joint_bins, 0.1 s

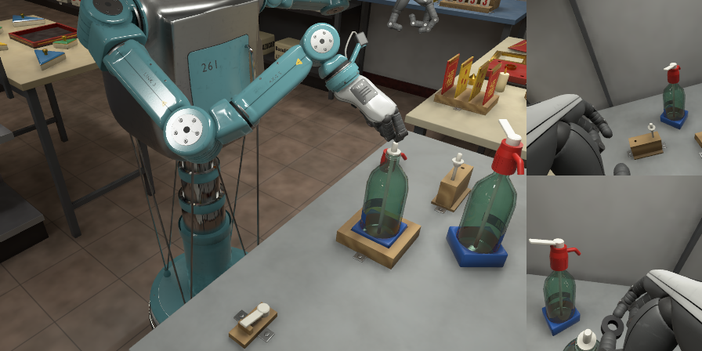R joints 61 6 -50 97 18 -93 86, 563 22 281, 16 45 -88, 93 -36 -1, 12, tips 17 27 106, 18 64 108, 6 44 66. L joints 8 75 26 124 81 -81 53, 420 372 375, 11 -40 -91, -97 -26 0, 24, tips 16 -20 106, 17 -74 107, 6 -44 75. Torso joints 361. Base. Camera 873 -697 690, -55 62 -56, 75 66 -1

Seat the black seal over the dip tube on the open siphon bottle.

128 123 126 120 125 132 129 24 128 128 128 128 128 128 128 128 128 128 128 128 128 128 128 128 63 128 128 128 128 128 128 128 128 128 128 128 128 128
